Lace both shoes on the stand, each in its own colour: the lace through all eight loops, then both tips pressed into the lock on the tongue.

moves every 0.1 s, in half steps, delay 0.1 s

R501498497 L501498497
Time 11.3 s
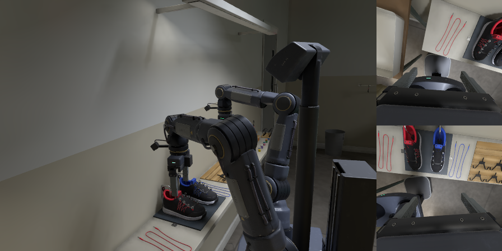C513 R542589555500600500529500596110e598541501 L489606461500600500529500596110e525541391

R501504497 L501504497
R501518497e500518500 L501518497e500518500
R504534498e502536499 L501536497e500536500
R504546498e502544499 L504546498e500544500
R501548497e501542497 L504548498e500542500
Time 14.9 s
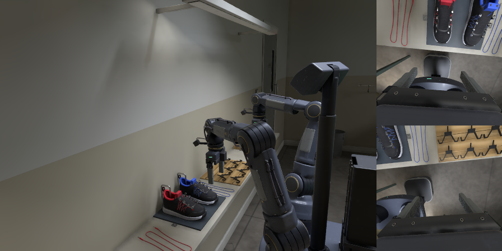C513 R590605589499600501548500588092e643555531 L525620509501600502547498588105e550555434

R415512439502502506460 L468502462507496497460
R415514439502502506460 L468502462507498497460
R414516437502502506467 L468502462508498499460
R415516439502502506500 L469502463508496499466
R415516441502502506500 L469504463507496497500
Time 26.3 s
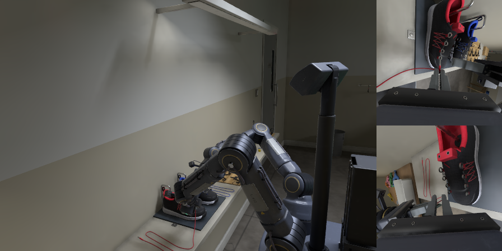C513 R499649519457576451536564568012e593592584 L501653507518569570537429560004e534562423

R512494517521472504500 L496506500504522524500
R512496517523472503500 L495506498505524526500
R511496515524472505500 L495506498505524526500
R510496513522472506500 L496506500505522526500e493502505
R510498513522472506500 L496506500505522526500
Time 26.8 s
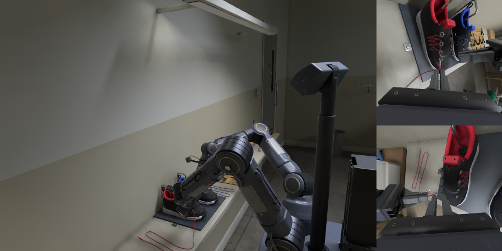C513 R502648524467585458510547588012e592591583 L500655507516570570568441544004e532563423

R509498511523472503500e489502496 L494506501505524526500
R510498509523472503500e487502495 L494508501504524524500
R508500508522474506500 L494508501504524524500
R506500508522474506500 L494506501505522526500
R507502506524472505500 L496506500507522525500
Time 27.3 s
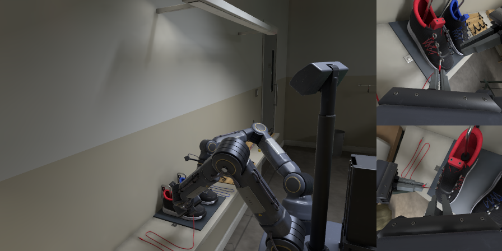C513 R504648527472591468487529595012e590591582 L498657508515571569586457526004e529564423

R506502504523472503500 L496506502507524525500
R506502504521472504500 L494506502504524524500
R505504502522472506500 L494506502504522524500
R504504500524472505500 L496506502505522526500
R504504498524472505500 L496506502506524528500
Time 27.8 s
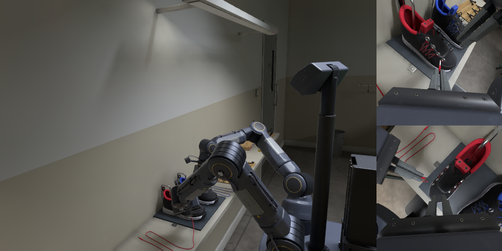C513 R505649528475595481460508591012e587589579 L496659508513570570598478503004e527566422

R501504497522472506500e485502491 L494506502505524526500
R500506496521472504500 L495506504504522524500
R500508496521474504500 L497506503504522524500
R500508491522474506500 L497506503505522526500
R498508490524472505500 L497506503505524526500
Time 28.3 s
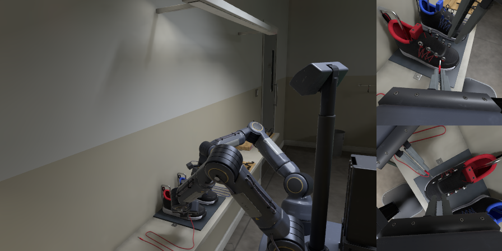C513 R505651527474597495438488578012e584588576 L494661509512570570598503481004e524568421

R497508488524472505500 L495506504505524526500
R497510488524472505500 L495506504505524526500
R495510485522472506500 L497506503505524526500
R494510485521474504500e477504486 L498504505506522524500
R494506487517480504500 L500502504503516518500
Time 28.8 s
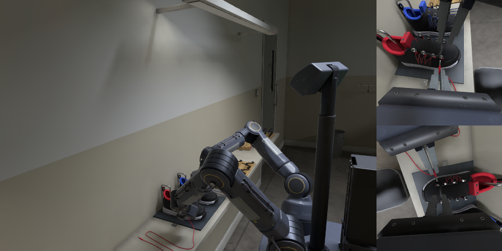C513 R503654524470595509421470554012e579586571 L493663511510570571588527460004e520571420

R498504490510488502500 L501502502503510512500
R500502496504494500500
hold
R503498501
hold
hold
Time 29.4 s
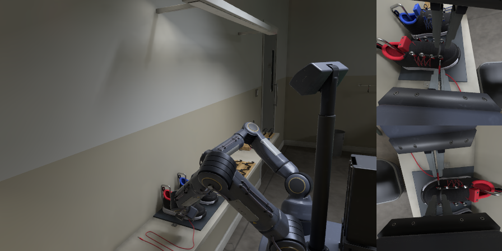C513 R503655522468594512417466545012e576586569 L493664511510569572583534455004e519572419

hold
R501504502 L503500503498500501500
R497510503 L506502508
R495514504 L507500512
R494516502 L510496513
R496514500 L513492514
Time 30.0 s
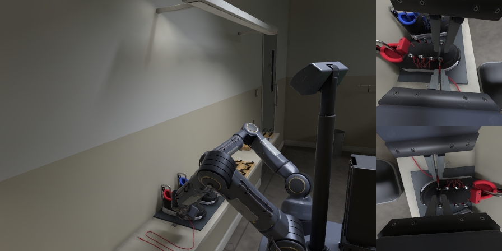C513 R502658523468594512417466545012e575587569 L493664513510570571583534455004e519572420

R497512499 L513492514
R497508499 L512494512
R498504496 L511494510
R499500498499500503500 L508496508
hold
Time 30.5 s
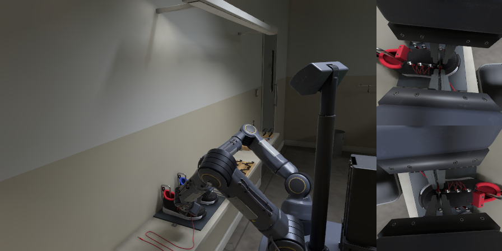C513 R500660522468594512417466545012e574589569 L496663517510570571583534455004e519572422

hold
R502498499500500500488
hold
L502498499
hold
hold
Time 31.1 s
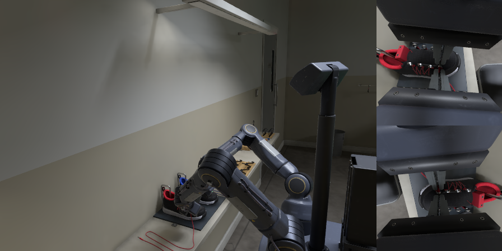C513 R500660522467594512418466545003e574589569 L496663517510570571583534455004e519572422

hold
L502498499498500501510
L502498499498500501508
hold
hold
hold
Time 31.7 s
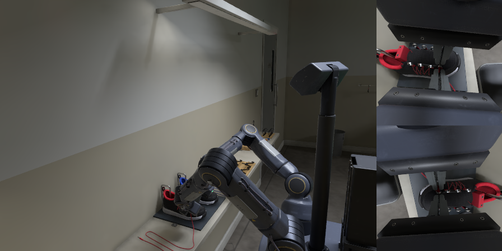C513 R500660522467594512418466545002e574589569 L496663517510570571583534455006e520571422

hold
R505498502 L503496497
R510494509 L503490492
R516490517 L503482488
R518488523 L504476483
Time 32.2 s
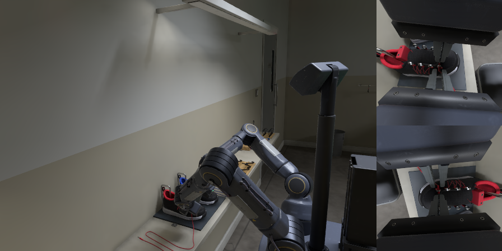C513 R501660524467594512418466545002e575588570 L496661516510570571583534455012e521571422

R517488519494496502500e528502525 L505474487495498504500
R511490510482492510500 L509474496482494510500
R507492506473490514500 L514474507473490514500
R502490506471488515500 L514472513472488516500
R501490506471488515500 L512476517472488516500
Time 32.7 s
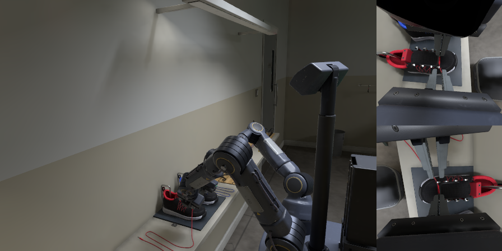C513 R504657528460592497417466545002e585589578 L498655515500580561582534455012e531563424

R498492505471488515500 L511480519471488515500
R497492508472488516500e540552548 L510484524471488515500
R495492509472488516500 L507486527471488515500e547488569
R496492511471488515500 L506490528472488516500
R492492512471488515500 L501494528472488516500
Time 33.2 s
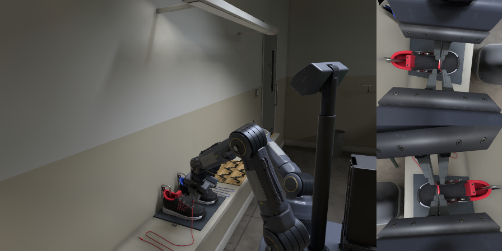C513 R503655530450581469417466544002e596600590 L500650521483591537582534455012e545557439

R491494510476490515500 L499496522477490512500
R494496507482494510500 L498498516484492509500
R497496503490496507500 L499502507490494507500
L497508499
L497508497
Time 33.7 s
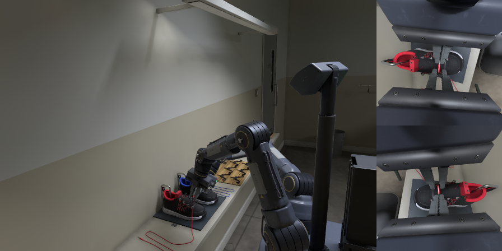C513 R501654533445569452417465545002e602615597 L500650526471594519583534455012e552558454

L496506495
L498504496
hold
hold
L502498499500500500488
hold
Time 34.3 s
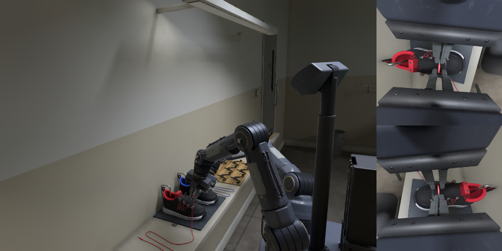C513 R501654533445569452417465545002e602615598 L499652525472594520583534455012e551559455

hold
hold
hold
hold
R501498497500500500510
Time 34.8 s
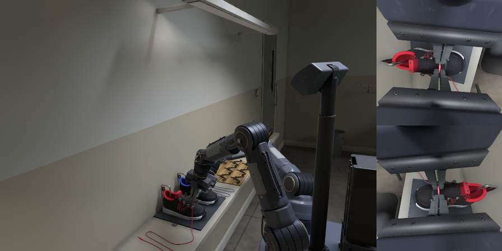C513 R501654533446569452417466544002e602615598 L499652526471594520583534455004e551559455

hold
hold
hold
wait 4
R502500499
R504502505
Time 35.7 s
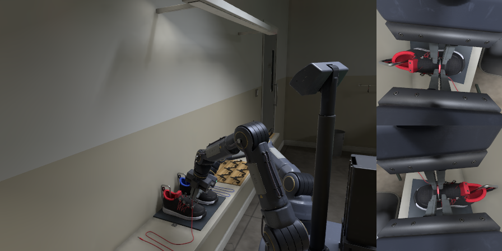C513 R501654533446569452417466544012e602615598 L499652526472594519583534455004e551559455

R507502512 L498500496
R510504518 L498504496
R509506520 L496508495
R509510520 L493512494
R506510519 L492514492
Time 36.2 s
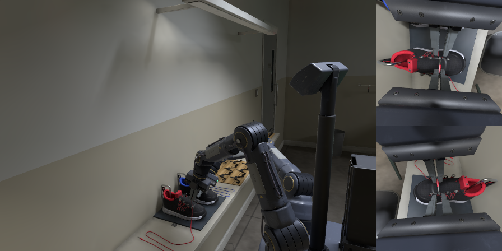C513 R503655537446569452417466544012e605617599 L498653525472594519583534455004e551559455

R506508513 L495512493
R503504507 L496508495
R503502501 L498504496
hold
hold
